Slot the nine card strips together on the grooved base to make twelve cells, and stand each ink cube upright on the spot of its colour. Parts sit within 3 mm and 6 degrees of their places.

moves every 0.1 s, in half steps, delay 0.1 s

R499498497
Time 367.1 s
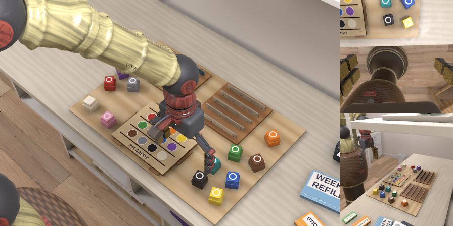C551 R490760430499600500574500432132e425617394

B501500504
R498496499 B503501514
B505502529
B508502543
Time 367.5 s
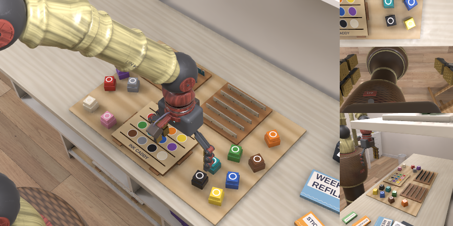C551 R488760433499600500575500434132e425617395

B510503555
R498498499 B512504564
B513504571
B514504575
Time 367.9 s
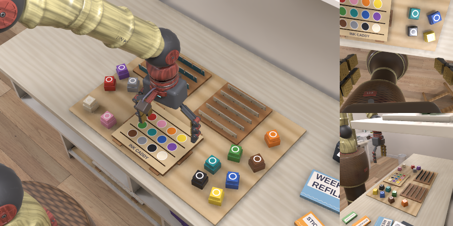C551 R479760453499600499585500448132e423617404

B514505576
B514505573
B513504567
B511503559
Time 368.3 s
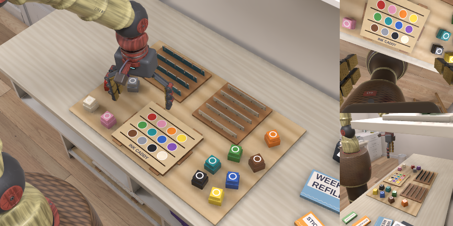C551 R461760476500600499595500467132e417617416

B509503548
B507502535
B504501521
hold
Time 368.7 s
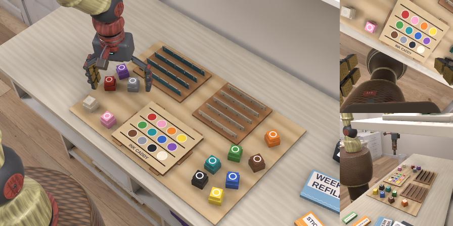C551 R448760488500600499598500480132e412617423

hold
hold
hold
hold
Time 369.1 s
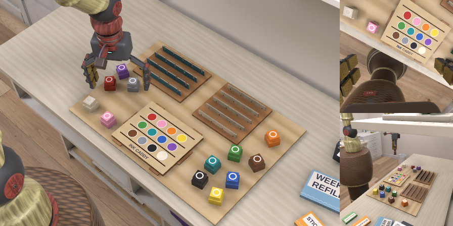C551 R448760488500600499598500481132e411617424

hold
hold
hold
R503504508500494500460
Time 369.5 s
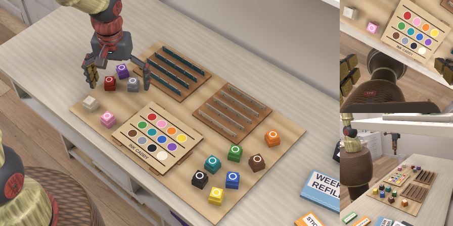C551 R447760488500600499598500480132e411617424

R509514523500486500460
R516530547500476500460
R525542565500466500500
R528552577501460498460
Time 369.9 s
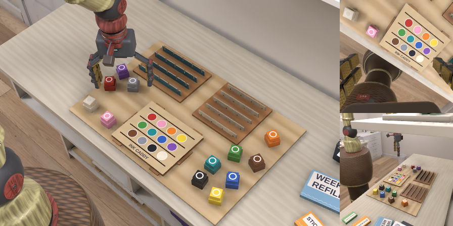C551 R450765495500600499600500493125e414620430

R530554580503458499460
R530552580503456499460
R530550580504456500460
R529552582504456500460
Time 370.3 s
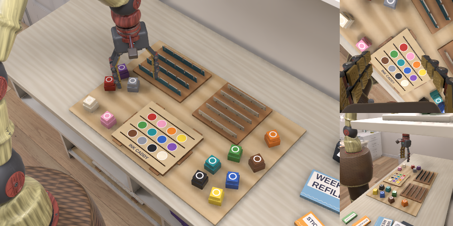C551 R456777513500600498597501525089e422630447

R531554582503456499460
R530554584503456499460
R529552582503456499460
R528550577503458499460
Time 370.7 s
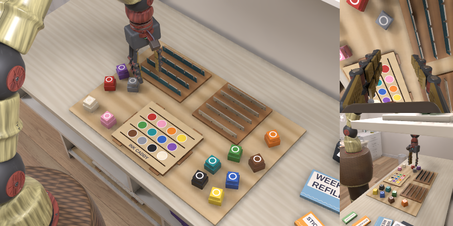C551 R463789531499600499584501554053e429644462

R525548569504462500462
R516540547504474500500
R507526522503488497500
R500510504503496497500
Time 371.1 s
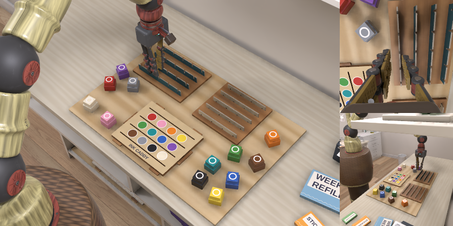C551 R467799543499600499569501572017e433657473

R498500499
hold
hold
hold
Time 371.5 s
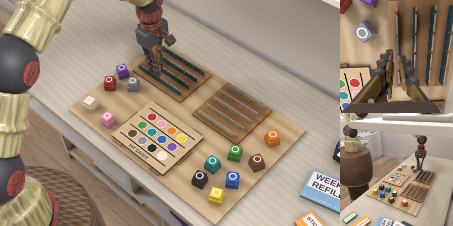C551 R467800544500600500569500573010e434659474

hold
R499494497
R497492497
hold
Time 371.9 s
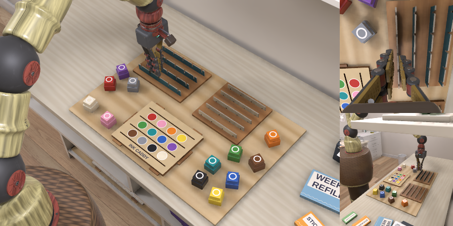C551 R468800544500600500569500572010e434659474

R499496497
hold
hold
R502522501497500501500
R503544503
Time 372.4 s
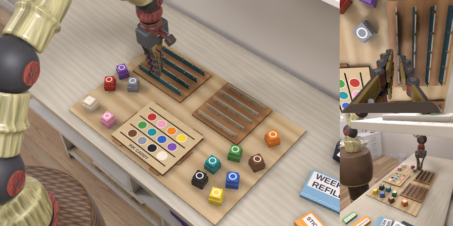C551 R468800544500600500569500572010e433658474

R503548503
R502530501
R499518497
R498512495500500500490
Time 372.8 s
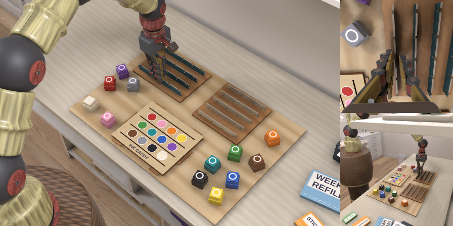C551 R468810545499600499569501572010e435665478

R497506497
hold
R498498499
hold
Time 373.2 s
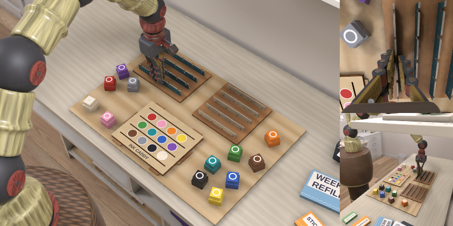C551 R468811544499600499569501572004e436667478

hold
hold
hold
R499482497
R498470493
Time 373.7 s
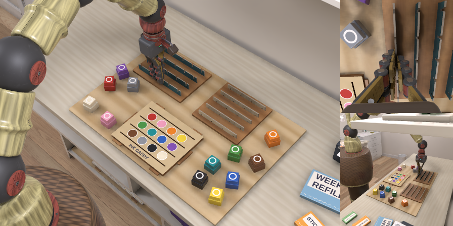C551 R468811544499600499569501572002e436667478

R492464465
R483470432
R477480408502500501500
R477488397
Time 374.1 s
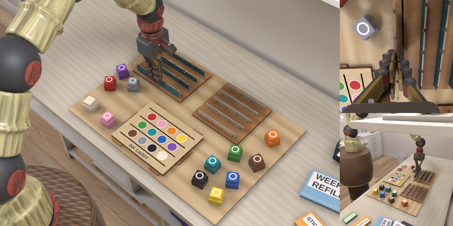C551 R467806538500600499569501572002e434659473

R476496395
R477498397499500502500
R476498395
R476498395
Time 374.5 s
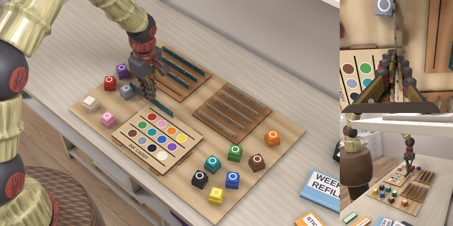C551 R462805516499600500569500572002e433649463

R476498395500500500500
R476498395
R476498399499500502500
R479500409
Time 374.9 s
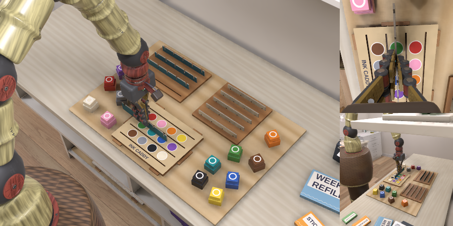C551 R457805494499600501569500572002e432642452

R486504437499500502500
R491508467
R496508488
R498504495
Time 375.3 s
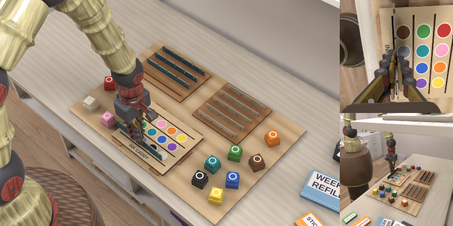C551 R454806480497600502569501572002e433640447

hold
hold
hold
hold
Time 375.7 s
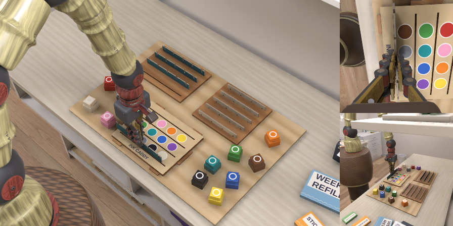C551 R454807480497600501569501572002e433641447

R500498500
R500500500501500498500
R501502498
R500502494
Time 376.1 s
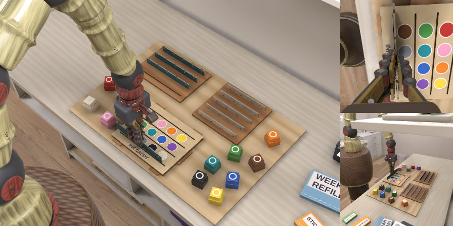C551 R454807480498600501569501572002e433641447

R503502493502500501500
R504500491
R504500489
R504498489
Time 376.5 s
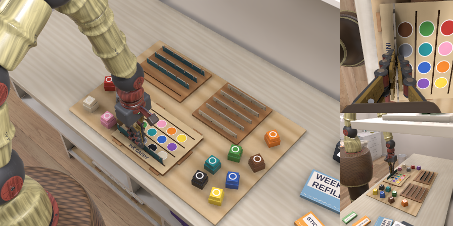C551 R455808479498600502569500572002e434641447

R504498489
R504500491
R504500495
R501502498499502497500
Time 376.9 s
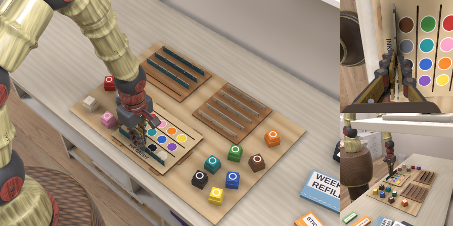C551 R456809477498600502569500573002e435641446

R500504500497500497500
R497506501497500497500
R497506501
R497504501
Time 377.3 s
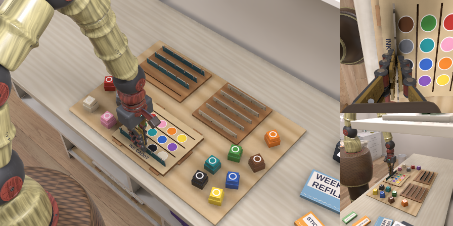C551 R456810477500600500569500572002e435642448

R498500499499500497500
hold
hold
R498498499500500500500
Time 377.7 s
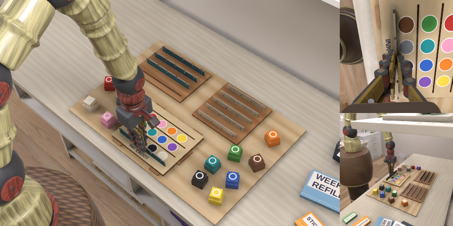C551 R456810477500600500569500572002e434643448

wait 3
R499498497500500500510
R499498497500500500504
hold
hold
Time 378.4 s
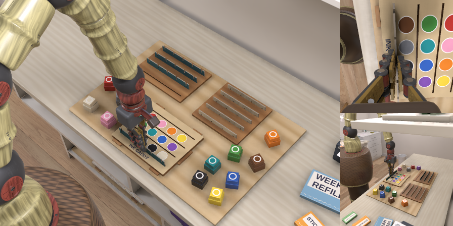C551 R456810477500600500569500572002e435643448

R498496499
R498484499
R498470499
R500444504
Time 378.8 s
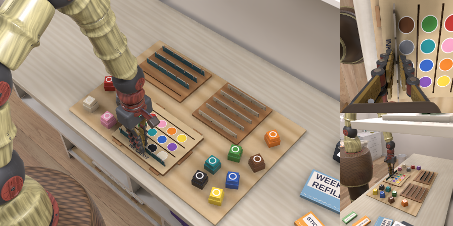C551 R456810477500600500569500572010e434642448

R503422514
R511434545
R520470582
R526500606
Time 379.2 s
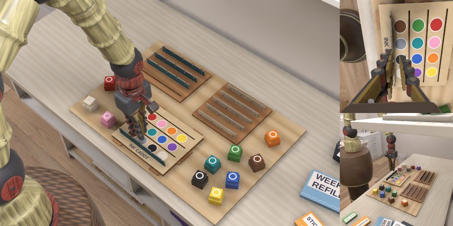C551 R457797481500600500569499572010e429634443

R529508616
R528508611
R526506606
R526504606
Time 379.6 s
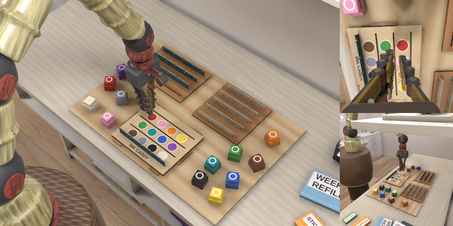C551 R463798505500600499569501572010e432642455

R526504606
R527506609
R527508609
R526508606
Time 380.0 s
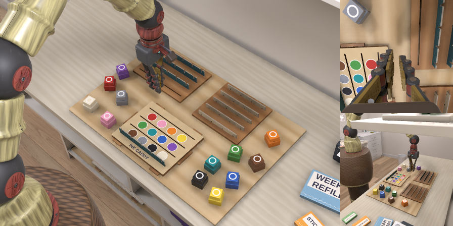C551 R469800528500600499569501572010e435653467

R526508602
R518512575
R510518542
R503514514
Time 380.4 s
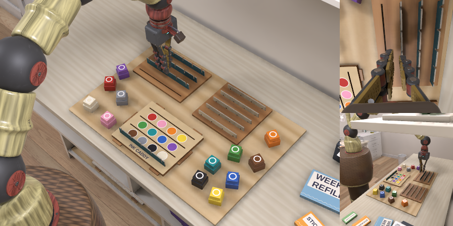C551 R474803549500600498569501572010e437666477

hold
hold
hold
hold
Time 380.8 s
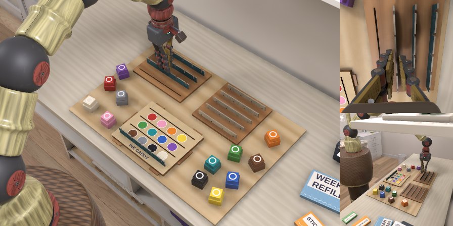C551 R475805551500600499569500572010e438668479

hold
R498514499
R496530499
R496530499
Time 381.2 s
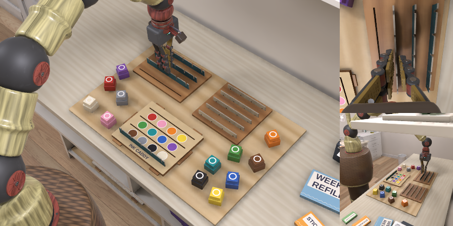C551 R475806551500600500569500572010e438669479

R499516502
R499504497
hold
R499494497
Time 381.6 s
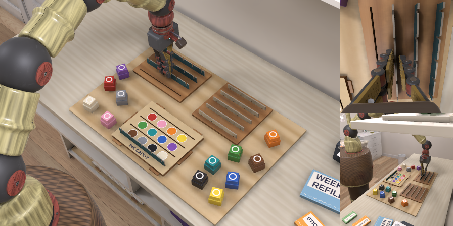C551 R475812551500600499569500572010e438672481

R498496499500500500490
R498498499
hold
R499498497
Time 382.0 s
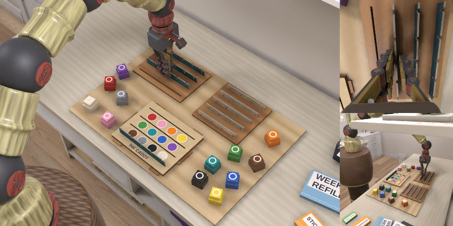C551 R475812551500600499569500572010e439673481

hold
hold
hold
hold
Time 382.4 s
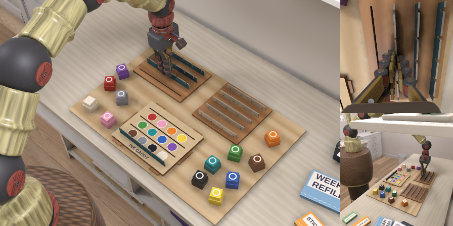C551 R475812551500600499569500572003e439673481

hold
hold
hold
hold
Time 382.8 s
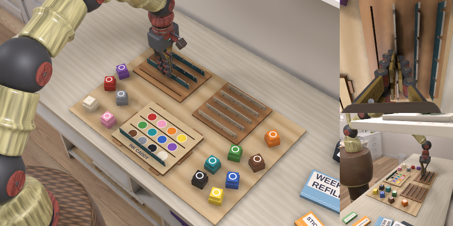C551 R475812551500600499569501572002e439673481

R498480499
R498462495
R494442481
R490436460
R484454430
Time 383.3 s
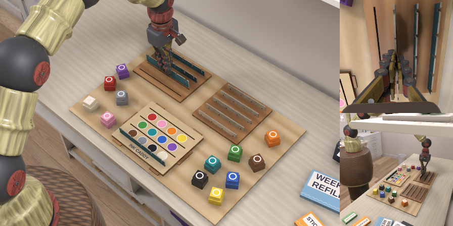C551 R474806550500600500569500572002e438667478

R477484402499500502500
R474506388501500503500
R476506388
R476506388499500502500
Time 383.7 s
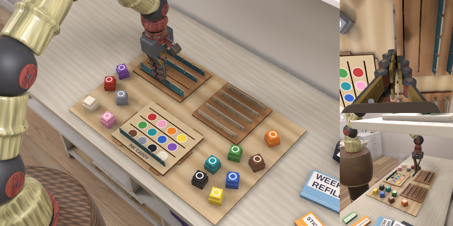C551 R470801532500600501569499572002e436654468

R474506389
R474508389499500502500
R475508390
R477508391
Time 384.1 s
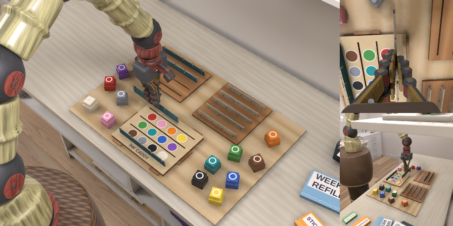C551 R465803509499600502569500572002e435646457

R478508400499500502500
R482510429
R489512462
R496508488
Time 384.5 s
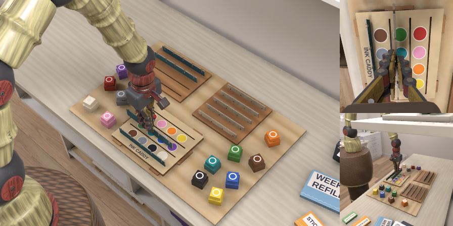C551 R461805488497600503569500572002e435642449

R498504495
hold
hold
hold
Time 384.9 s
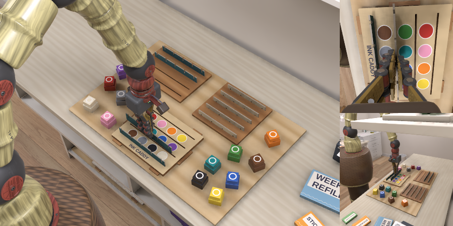C551 R461807487497600502569501572002e436643449

hold
R498498499
R499502502
R499506502
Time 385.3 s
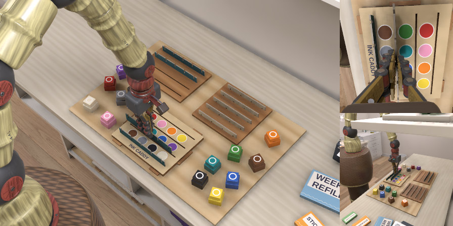C551 R461807487497600502569500572002e436643449

R501506498
R504502495
R505500491
R504500489
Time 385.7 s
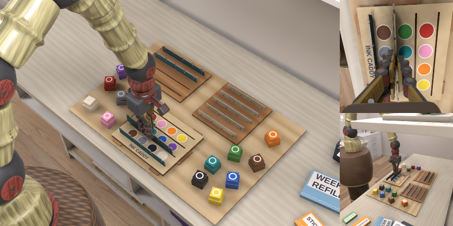C551 R461808487498600502569501572002e436644450

R502500488
R504498489
R504498491
R503498493
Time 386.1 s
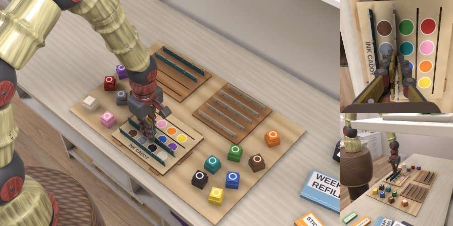C551 R462809485497600502569500572002e437644449

R501500496499500497500
R500502500497500497500
R499506502497500497500
R497506501
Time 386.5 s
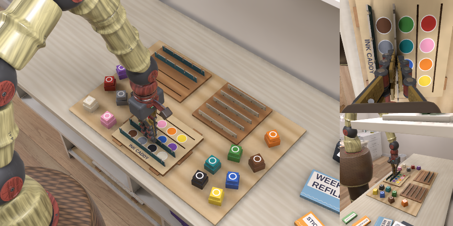C551 R463809484499600501569500572002e438645449

R497504501501500498500
hold
hold
R498498499499500497510
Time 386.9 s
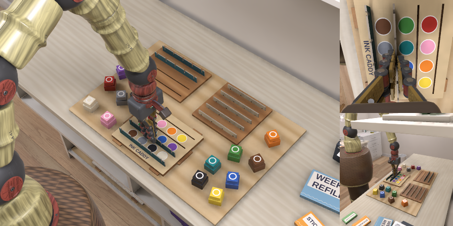C551 R463811485499600500569500572002e438646450

R498498499499500497504
hold
hold
hold
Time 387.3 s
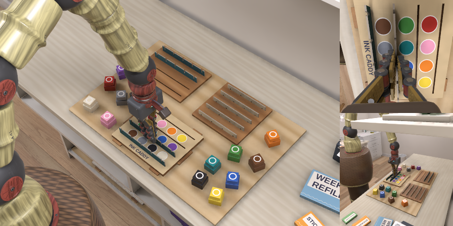C551 R463811485500600500569500572002e437646451

R499498497
R499494497500500500500
R499480497
R500460500
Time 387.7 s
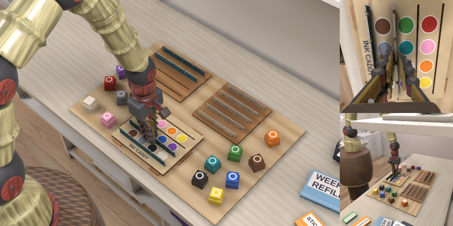C551 R463811485500600500569500572010e437646451

R500432506
R502422522
R511446560
R522482594
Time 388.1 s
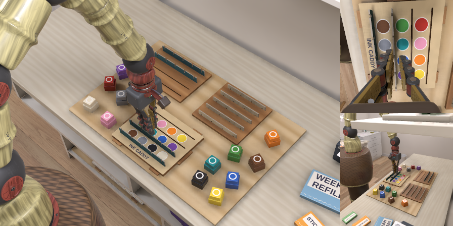C551 R464799487500600500569499572010e433638446

R528504611
R528508613
R525506608
R526504606
